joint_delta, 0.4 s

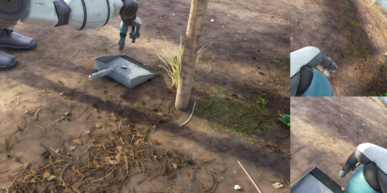R joints 65 30 -52 99 54 -54 -25, 622 12 141, -12 5 -99, 37 93 0, 48, tips 24 11 154, 21 105 155, 9 54 93. L joints 41 8 10 119 27 -62 70, 761 236 359, 48 -74 -48, -67 -66 34, 119, tips 21 13 152, 30 -130 154, 6 -130 154. Torso joints 12. Camera 846 -1270 746, -8 82 -57, 99 14 7

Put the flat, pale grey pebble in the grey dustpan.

R504503503512504488508501t497499500i500499499m500501499 L500500500500499500500500
